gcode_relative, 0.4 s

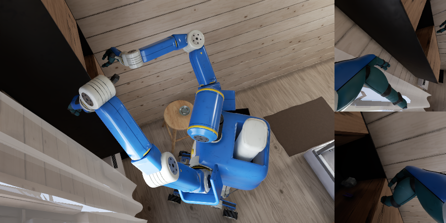R 668 -229 1303, 77 33 -54, 39 -92 0, 20, tips 15 22 125, 15 71 125, 6 44 74. L 488 143 1488, 0 0 -100, -100 0 0, 96, tips 15 12 123, 21 -106 124, 4 -106 125. Base. Camera 87 410 2152, 19 -44 -88, -96 -26 -8

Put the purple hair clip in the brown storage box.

T1 G91 G1 X28.4 Y14.5 Z-2.6 A-0.3 B0.4 C0.0 S20.4
T2 G91 G1 X-0.1 Y-0.4 Z0.1
